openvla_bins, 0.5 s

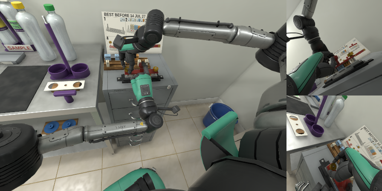R -72 -118 483, -11 63 77, -65 -63 42, 15, tips 17 25 125, 15 66 126, 6 45 70, -10 41 63, -21 41 56. L -12 -80 497, -26 -39 88, 4 91 41, 0, tips 32 -78 94, 29 -110 121, 6 -40 64, -10 -37 59, -22 -38 55. Base. Head -31 40. Camera 1223, 10 -64 -76

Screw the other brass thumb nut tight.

128 128 128 128 128 128 0 119 139 128 137 118 127 128 128 128 128 128 128 128 128 128 128 128 128 128 128 128 0 128 128 128 128 128 128 128 128 128 128 128 128 128 128 128 128 128 128 128 128
